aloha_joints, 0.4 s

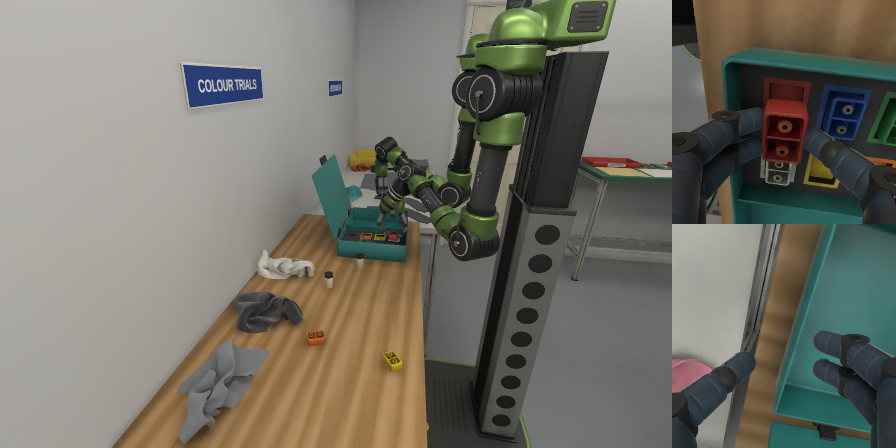R joints 27 -2 123 -26 -89 -144, 406 -441 1001, 0 -1 -100, -35 94 0, 42, tips 0 -30 145, 12 30 147, -12 29 147. L joints -58 -3 117 -27 -89 -125, 320 -92 959, -8 -9 -99, 100 2 -8, 25, tips 0 21 145, 12 -21 147, -12 -21 147. Torso joints 719. Base. Camera 270 1124 1494, 20 -90 -38, -98 -21 0
[-1.004, -0.056, 2.038, -0.474, -1.560, -2.183, 0.20, 0.000, 0.021, 0.145, 0.012, -0.021, 0.147, -0.012, -0.021, 0.147, 0.466, -0.043, 2.143, -0.456, -1.546, -2.519, 0.33, 0.000, -0.030, 0.145, 0.012, 0.030, 0.147, -0.012, 0.029, 0.147, 0.719, 0.000, 0.000, 0.000]

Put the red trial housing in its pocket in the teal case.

[-1.007, -0.067, 1.998, -0.467, -1.510, -2.156, 0.08, 0.000, 0.009, 0.141, 0.012, -0.009, 0.143, -0.012, -0.009, 0.143, 0.467, -0.043, 2.143, -0.455, -1.545, -2.519, 0.34, 0.000, -0.029, 0.145, 0.012, 0.030, 0.147, -0.012, 0.029, 0.146, 0.719, 0.000, 0.000, 0.000]
